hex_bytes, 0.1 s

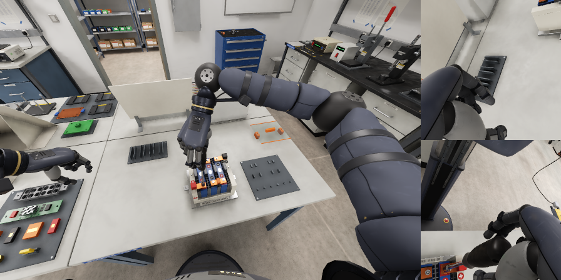R -29 370 268, 0 100 0, -37 0 -93, 44, tips 15 17 124, 24 76 125, 6 76 125, -10 40 66, -22 39 59. L -418 432 239, 0 100 0, -53 0 -85, 19, tips 15 -23 125, 16 -70 125, 6 -43 74, -10 -40 66, -21 -39 59. Base. Camera 674, 0 74 67, 100 0 0

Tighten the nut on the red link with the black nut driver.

8008008008008008009327FF8278008007D98008007E6801800800800800800800800800800800800800CE6800800800800800800800800800800800800800800800800800800
